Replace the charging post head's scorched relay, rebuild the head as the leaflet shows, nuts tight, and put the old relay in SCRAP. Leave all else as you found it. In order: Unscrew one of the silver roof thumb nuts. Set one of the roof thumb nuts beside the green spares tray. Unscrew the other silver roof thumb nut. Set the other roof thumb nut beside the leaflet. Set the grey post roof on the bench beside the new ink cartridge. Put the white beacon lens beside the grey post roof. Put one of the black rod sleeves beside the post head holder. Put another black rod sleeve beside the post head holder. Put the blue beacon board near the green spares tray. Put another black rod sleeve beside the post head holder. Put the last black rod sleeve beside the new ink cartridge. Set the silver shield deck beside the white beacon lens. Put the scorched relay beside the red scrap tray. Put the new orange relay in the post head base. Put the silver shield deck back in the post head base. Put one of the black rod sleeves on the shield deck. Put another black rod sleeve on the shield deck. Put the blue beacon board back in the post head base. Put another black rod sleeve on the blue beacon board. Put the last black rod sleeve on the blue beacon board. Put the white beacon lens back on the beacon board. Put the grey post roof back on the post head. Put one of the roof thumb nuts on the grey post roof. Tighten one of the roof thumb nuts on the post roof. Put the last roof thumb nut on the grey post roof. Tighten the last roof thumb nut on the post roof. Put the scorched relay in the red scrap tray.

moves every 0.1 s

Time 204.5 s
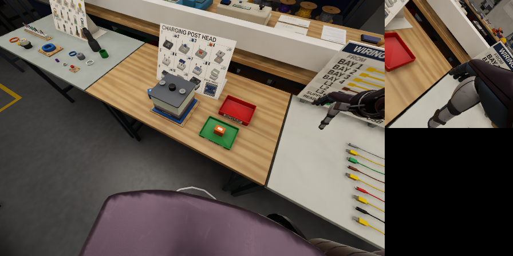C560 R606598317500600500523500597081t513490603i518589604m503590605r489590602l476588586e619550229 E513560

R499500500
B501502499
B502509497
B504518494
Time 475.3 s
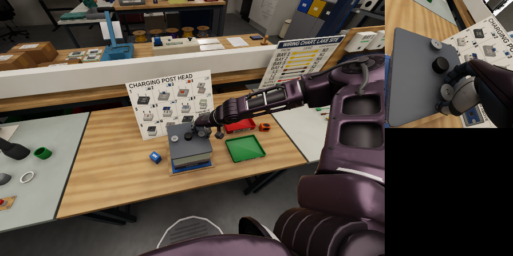C551 R510624338500600500411500546038t512514604i520565605m506565605r491534555l482532549e582542308 E487552

R500499500500485500500l500501501e485480505
R500499501501487499500e495496502
R500500500501486500500
R500500499500485500500
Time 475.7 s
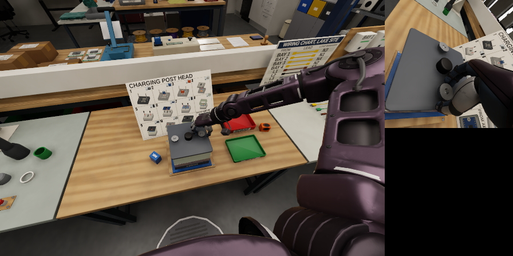C551 R511624338500600501403500526038t512514604i520565605m506565605r491534556l482533550e580539309 E487552

R500500499499478500500e514537496
R499500499500467499500e508543499
R500499499500462500500
R499499499500475501500
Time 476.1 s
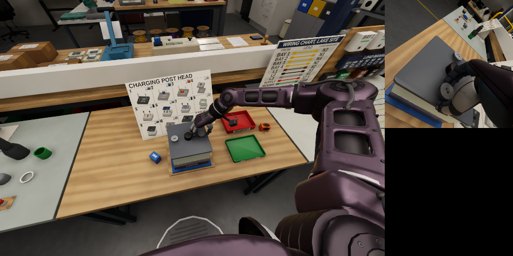C551 R511624338500600500402500482038t512514604i520565605m506565605r491534556l482533550e582554308 E487552

R498499499500490501500
hold
hold
Rt500505500i500495500m500495500
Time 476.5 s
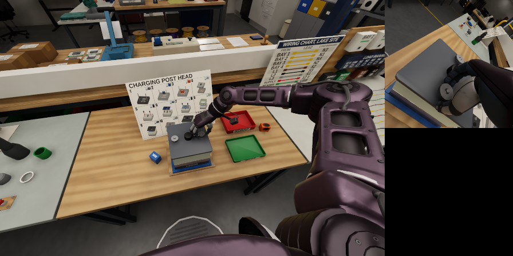C551 R511624338500600500402500478038t512514604i520565605m506565605r491534556l482533550e581555309 E487552

hold
Rt500505500i500495500m500495500
Rt500504500i500495500m500495500
Rt500504500i500495500m500495500
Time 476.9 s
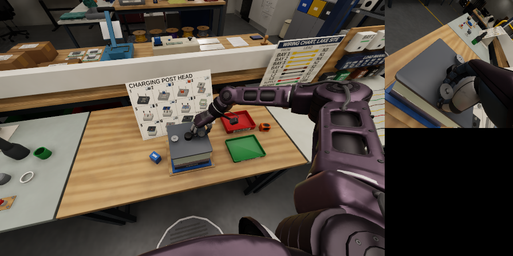C551 R511624338500600500402500478027t512520604i520559605m506559606r491534556l482533550e582555309 E487552

Rt500504500i500497500m499500500
Rt500501500i500499500m499498500
R500500499t501506498i499497499m500496498r500500499
Rt501511497i499494498m500492497r500500497l500500498
Rt501515496i499492498m500491497l501500498
R500500499500503500500i499492498
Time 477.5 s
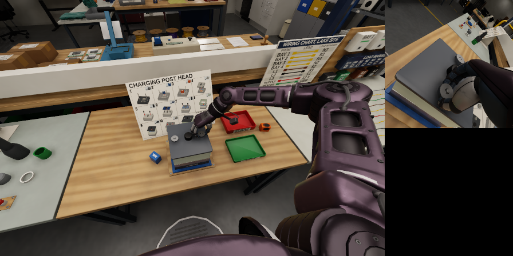C551 R511624338500600500402500478024t513522604i520558605m505558605r491534554l482533548e582555309 E487552

R500500499500516499500r500500498l501500498
R500500499501531499500r500500498
R500500499501537500500r500500498l500500498e506475495
R500500499500533501500r500500498l500500498
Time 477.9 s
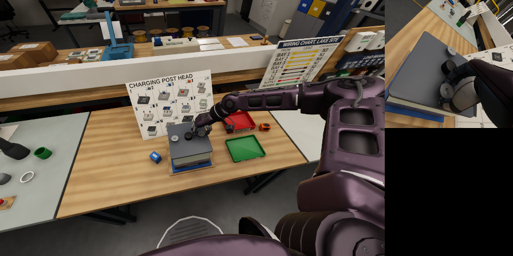C551 R511624338501600501400501508023t512522604i520558605m505558605r492534552l483533547e584549307 E487552

R499500498499528500500e501487498
R498500498499526500500t502513497r500500498l500500498e509510494
R499500498500528500500
R499500498501535500500
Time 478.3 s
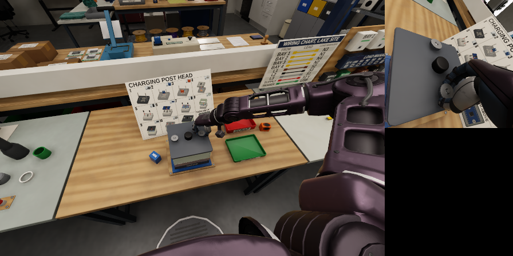C551 R511623338500600500415501553023t511522604i520557605m505558605r492534549l482533544e586549305 E487552

R498500499501544500500r500501498l500501499
R498500499501550500500
R498500499500553500500
R498500500500551500500e469507520
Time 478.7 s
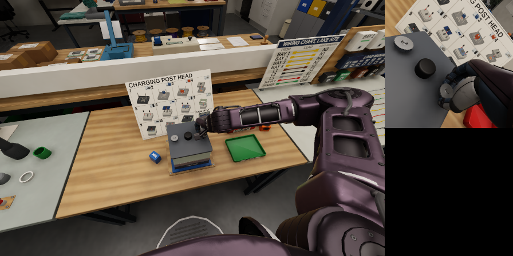C551 R510623338500600500460500592023t512522604i520557605m505558605r492534548l482534543e582559308 E487552

R497500499500546500500e455480526
R497500499500540499500
R499499499501525499500t506514496r500501499l500501499e460463516
hold
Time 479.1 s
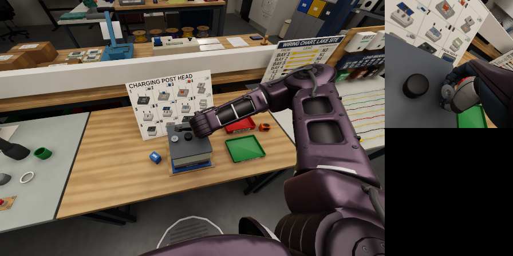C551 R510624338499600501523500597023t510522604i520556605m506558606r492535547l482534543e565549317 E487552

R502499499500502499500
hold
Rt503511497i499496499m499493497r500501500
R500500499t500504499i500499499m500498499r500501500e495495501
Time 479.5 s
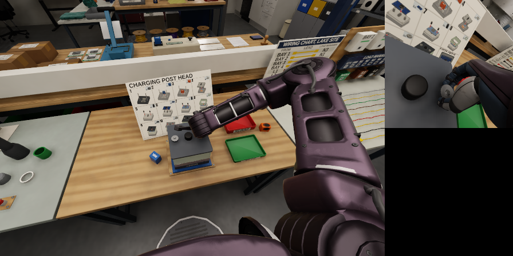C551 R510624338499600501524499597023t513521604i520556605m506558605r492535547l482535542e564547317 E487552

Rt499499500i500501500m500502500r500499500e495493501
Rt499498500i500503500m500504500r500499500
R500499498500497500500t500496500i500505500m500506500e500494499
R499499498500478500500t500493500i500508500m500506500r500499503l501498502e515493494
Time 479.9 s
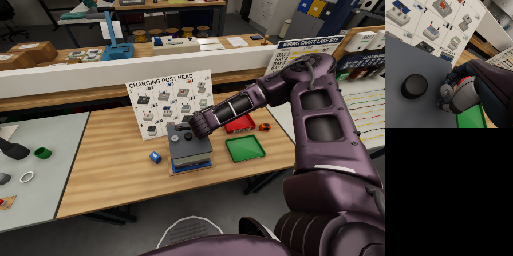C551 R510624338500600501523499597029t512519604i520559605m505561605r492535547l482535542e563545317 E487552

R499500498499458499500m500504500l500498505e536501486
R500499498499448500500t501497500i500504501r500499506l500499503e550512478
R501499498500445500500l500501504e553521473
R502500499501445500500l501500503e536510478
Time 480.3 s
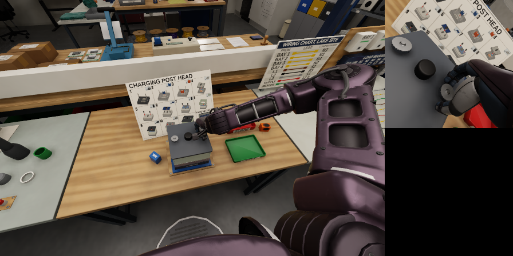C551 R510624338501600499455501589039t513514604i520565605m505565605r492534552l482534546e580549309 E487552

R500500499501449501500r500500502l501499503
R499499500501468501500r500500502l500499502
Ri500499500m500499500
R499500500500498500500l500500501
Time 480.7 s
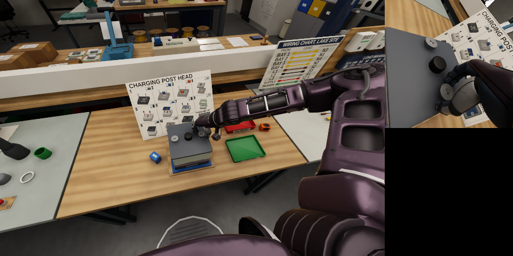C551 R511624338500600501419500558039t513514604i520565606m505565605r492534555l482533549e584545307 E487552

hold
hold
Rt500505500i500494500m500495500
hold
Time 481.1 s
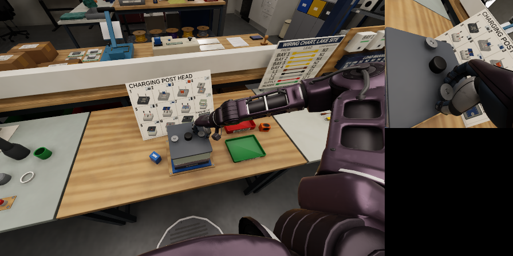C551 R511624338500600501418500558037t513515604i520564606m505564605r492534555l482533550e583545307 E487552

Ri500494500m500495500
Rt500504500i500494500m500495500
Rt500504500i500494500m500495500
Ri500499500m500499500
Rt500502500i499496499m500498499
Rt500507498i499494498m500496498r500500499l500500499
Rt501513496i499490497m500492497r500500497l500500498
Rl501500498
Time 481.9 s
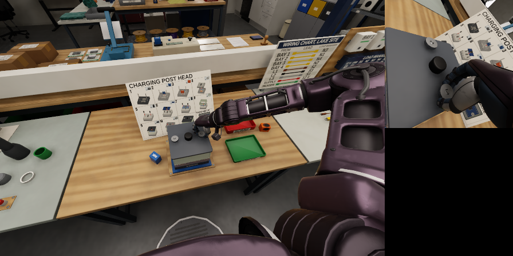C551 R511624338500600501418500558024t513521604i520557606m506558605r492534554l482533549e584545307 E487552

R500499499500504500500t501514497l501500498
R500500498499522500500t500513497r500500498l501500498
R499500499500542500500r500500498
R499499500501552500500t502513497m499492497r500500498l500500498e488524510
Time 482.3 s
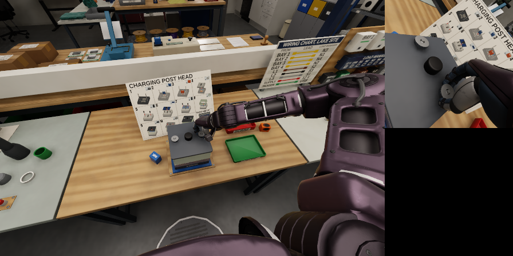C551 R510624338500600500440501580023t510522604i521555605m506559605r492534551l483533547e584552307 E487552

R499499501501554500500t505512497m499490497r500500498l500500498
R499499500500554500500e461504522
R498500499500550500500t508513497r499501498l500501498
R499499500501533499500e456469518
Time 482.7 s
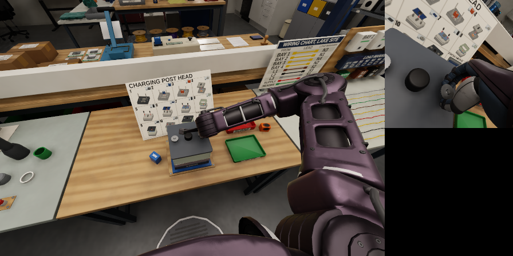C551 R510624338499600499505501600022t508522604i522555605m506558605r492533549l483533545e569553315 E487552

R501499499501514499500
hold
Rt506513496i498496499r500501499l500501499
Rt505511497i498496499m499492497
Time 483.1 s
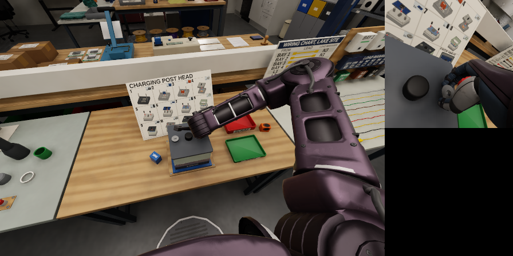C551 R510624338500600501525499597022t512521604i521554605m506558605r491534548l482534544e564548317 E487552

Rt501504499i499498499m499497499e499496500
R501500498t499500500i501500500m500501500r500499501l500499501
Rt499498500i501502500m500504500l500499501e498495500
R500497498t499496500i500504500m500505500e497491500
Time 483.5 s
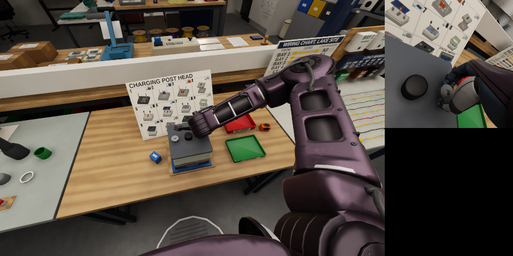C551 R510624338500600501525499597025t512520604i521555605m506559605r492534548l482534544e563546317 E487552

R500484499t500487500i500515500m500514500r500500502l500500501e496476498
R502472500500499500500i498516499m500510500r500501504e501467494
R519476507500498500500t501492500i499511500m500506500l501499504e522477487
R539489514500497500500i499503500r500500503e545495480
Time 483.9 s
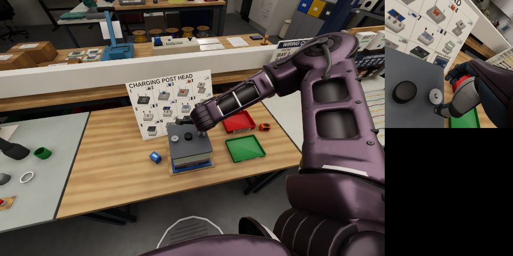C551 R514616340500600501524499597050t512508604i521571605m506571605r492535552l482534545e566536315 E487552

R551500518500497500500m499499500e553508476
R552507519500497500500r500500502l500500502e553519473
R550510519500497500500r500500502e548528471
R549512519500497500500e543531469
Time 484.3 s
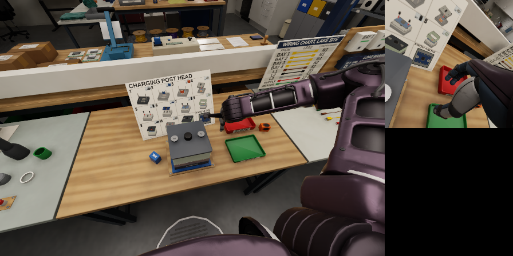C551 R533617347500600500520500598050t513508604i520570605m505570605r492534554l482533548e587543303 E487552

R549513519501497500500l500500501e536528469
R551514519501497499500r500499501e529523471
R551514519501497499500e520514477
R550515519500497500500e514509483
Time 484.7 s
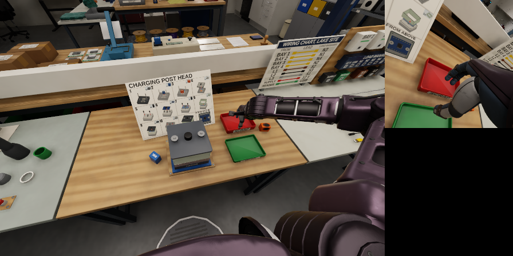C551 R557624357500600500515500599050t513508604i520570605m505570605r492534555l482533550e600552292 E487552

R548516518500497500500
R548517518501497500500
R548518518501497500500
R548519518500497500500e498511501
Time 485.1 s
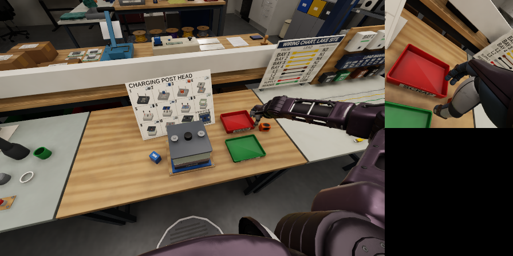C551 R579632365500600500510500600050t513508604i520570605m505570605r492533555l482533550e602555289 E487552

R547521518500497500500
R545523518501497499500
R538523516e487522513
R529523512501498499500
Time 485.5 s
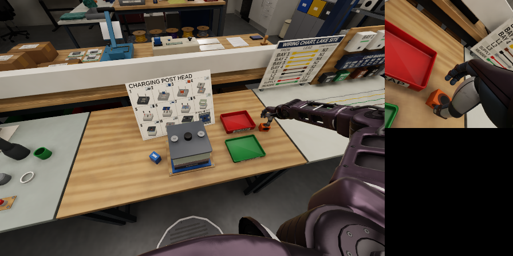C551 R598642373500600500506500600050t513508604i520570605m505570605r492533555l482533550e598562293 E487552

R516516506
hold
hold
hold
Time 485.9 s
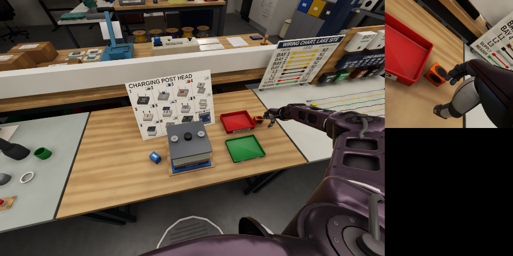C551 R603646375500600500504500600050t513508604i520570605m505570605r492533555l482533550e596567295 E487552

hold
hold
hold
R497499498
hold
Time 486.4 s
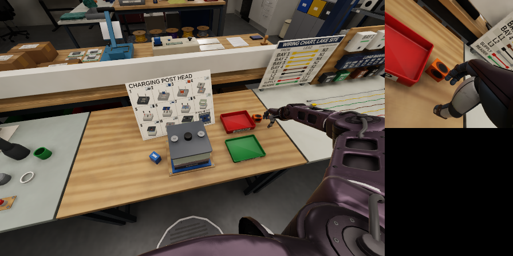C551 R602646375500600500504500600050t513508604i520570605m505570605r492533555l482533550e596567295 E487552

hold
hold
B504500500
B515502500
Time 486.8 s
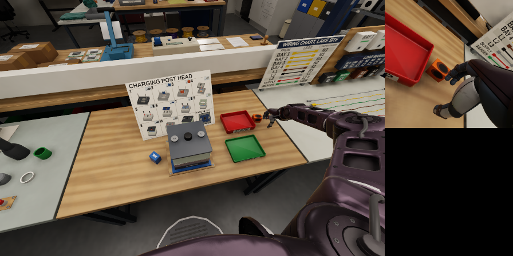C551 R602646375500600500504500600050t513508604i520570605m505570605r492533555l482533550e596567295 E487552

B529503500
R496501503 B537504500
B537504500
B526503500
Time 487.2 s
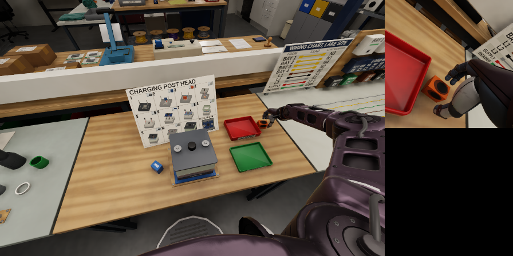C551 R602646374500600500504500600050t513508604i520570605m505570605r492533555l482533550e596567294 E487552

B511501500
hold
hold
hold
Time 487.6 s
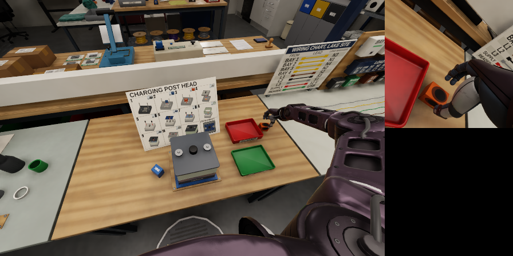C551 R602645375500600501505499600050t513508604i520570605m505570605r492533555l482533550e596567295 E487552

hold
hold
hold
hold
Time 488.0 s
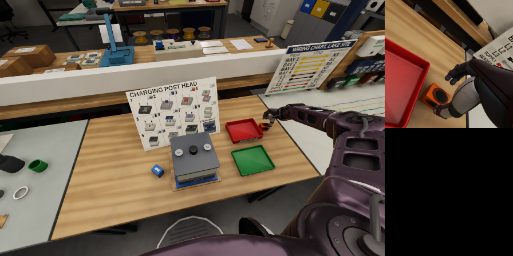C551 R602646374500600500504500600050t513508604i520570605m505570605r492533555l482533550e596567294 E487552

R498506498500501500500t500506500i500495500m500495500
R497514499
R497516500500501500500i500495500m500495500
R499513499t500504500i500495500m500495500
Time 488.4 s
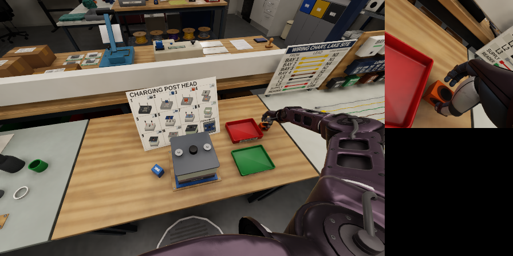C551 R601651375500600500506500600040t513513604i520566605m505566606r492533555l482533550e594570296 E487552

R499508498t500504500i500495500m500495500
R499503499t500504500i500495500m500495500
Rt500504500i500495500m500495500
Rt500504500i500495500m500494500
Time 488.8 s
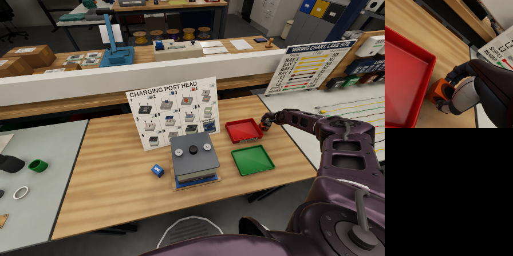C551 R602653375500600500506500600031t513517604i520560605m505560606r492533555l482533550e593573296 E487552

Rt500499500i500495500m500499500
Rt501510498i499495499m500495498r500500499
Rt502522494i498491497m500491496r500500498l501500498
R499497498t503531489i498488496m500487494r500500497
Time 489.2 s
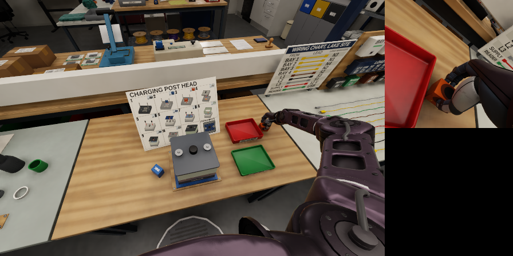C551 R602653375500600500506500600027t513518604i520558605m505558605r492533554l482533549e593573296 E487552

R498490498i498487496
R498481499t502529490i498485496m499486495r500500498l501500498
R495468498r500500498
R489460496r500500498l500500498
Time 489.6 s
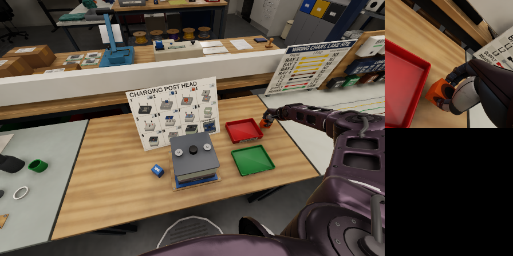C551 R600644374500600500506500600026t513519604i519558605m505558605r492533552l483533547e596567294 E487552

R476463493
R462472491500499500500i499485495r500500498l500500498
R453485489
R451499489e499496501
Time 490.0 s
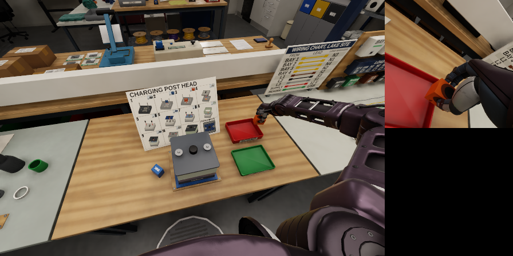C551 R585635371501600501505499600026t512519604i520558605m505558605r492533550l482533545e601558291 E487552

R458515491r500501498l500501499e492503510
R467524493
R481518495500499501500
hold
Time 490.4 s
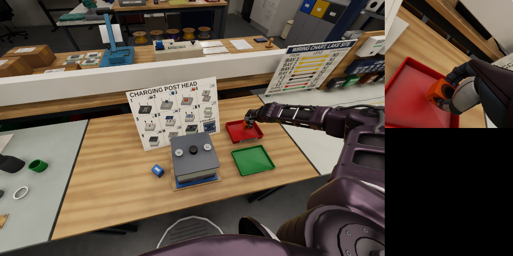C551 R574642368500600500504500600026t512519604i520557605m505558605r492534548l482534544e598561294 E487552

hold
Rr499501499l500501499
hold
hold
R500499500
